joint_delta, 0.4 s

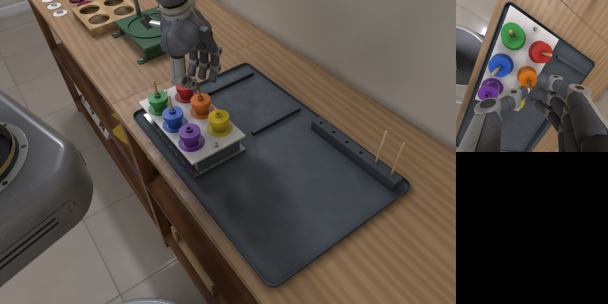R joints 11 44 33 118 -70 30 53, 555 140 165, 17 2 -98, 97 16 17, 15, tips 0 -20 176, 30 18 178, 0 18 178, -30 18 178. Torso joints 935. Camera 50 -412 690, 50 47 -73, 63 -77 -6

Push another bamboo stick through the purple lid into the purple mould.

R633496532492540508347501t500500500i500501500m500500500r500500500
